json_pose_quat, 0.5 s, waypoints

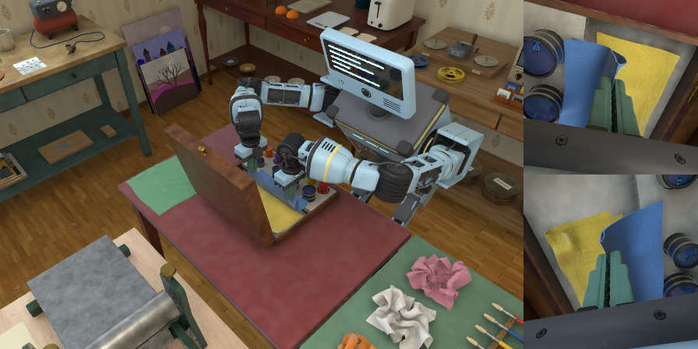R 526 -246 108, 1 1 -100, -100 0 -1, 2. L 523 -56 106, 0 -1 -100, 100 1 0, 2. Base. Camera 1249 653 1126, -48 -56 -67, -74 68 -4
{"right": {"position": [0.526, -0.246, 0.108], "rotation": [0.005, -0.706, 0.709, 0.001], "gripper": 0.002}, "left": {"position": [0.523, -0.056, 0.106], "rotation": [0.001, 0.704, 0.710, -0.004], "gripper": 0.002}, "base": [0.000, 0.000, 0.000]}

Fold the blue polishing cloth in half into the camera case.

{"right": {"position": [0.535, -0.247, 0.101]}, "left": {"position": [0.532, -0.056, 0.100]}}
